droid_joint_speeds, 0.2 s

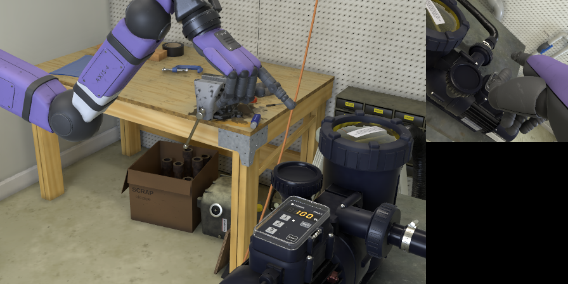R joints -13 64 85 -19 -114 27, 642 165 363, 1 -1 -100, 100 2 1, 0, tips 33 80 83, 26 140 93, 6 30 94, -9 30 103, -23 37 97. Torso joints 384. Camera 1126 -612 734, -51 75 -43, 82 57 1

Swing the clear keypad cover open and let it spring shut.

[0.10, -0.23, 0.28, -0.10, 0.18, -0.61, 1.00, -0.015, 0.002, 0.000, 0.000, 0.000, 0.000, -0.001, -0.001, -0.024, 0.001, -0.009, -0.023, 0.008, -0.005, -0.010, 0.000]
